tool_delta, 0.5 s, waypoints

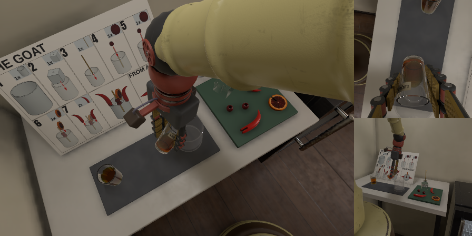R -51 493 174, -12 99 -12, -66 1 75, 45. Camera 610, -6 91 41, 100 7 0

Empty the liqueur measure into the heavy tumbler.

R493501495500543500492
